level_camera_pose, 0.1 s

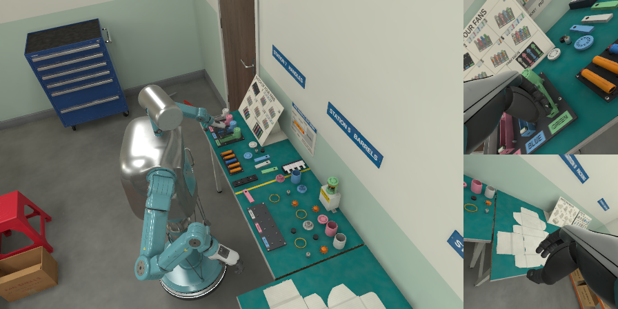R -91 1206 595, 1 100 0, 94 -1 -34, 38, tips 15 20 125, 21 73 125, 4 73 125. L -178 1478 1625, -1 100 -3, -95 -2 -32, 3, tips 15 -38 124, 21 -55 126, 5 -56 125. Base. Camera 1536, -5 71 70, 100 7 0
R477802399501600500594499466038t500500500i500500500m500500500 L456870656499600497405498468003t500500500i500500500m500500500 B500500500

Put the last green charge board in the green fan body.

Rt500499500 L456871656499600497405498468000t501490497i500508497m500502499
